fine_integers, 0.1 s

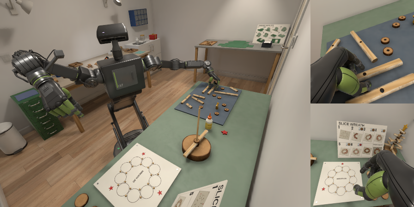R 519 -298 379, 2 43 -90, 100 0 1, 18, tips 15 23 124, 15 70 125, 6 43 75, -10 40 66, -21 39 60. L 237 714 25, 19 -38 -90, -92 -39 -4, 18, tips 16 -24 125, 16 -70 126, 6 -43 74, -10 -40 66, -22 -39 59. Base. Camera 1044 -236 671, -76 35 -55, 47 88 -9
51865,-29767,37913,-19843,-19809,-4606,1818,1486,2348,12412,1530,6987,12531,616,4347,7472,-965,4010,6604,-2124,3932,5962,23729,71401,2476,23899,-15981,5626,1783,1605,-2385,12467,1552,-7008,12581,622,-4329,7381,-969,-4003,6571,-2156,-3901,5914,0,0,0

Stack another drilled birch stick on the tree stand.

51878,-29744,37917,-19842,-19805,-4596,1788,1477,2371,12440,1514,7010,12533,611,4343,7477,-970,4009,6608,-2104,3935,5971,23690,71350,2219,23910,-15969,5635,1042,1505,-2885,12468,1552,-6408,12581,618,-4330,7392,-972,-3997,6566,-2137,-3896,5909,-7,20,0
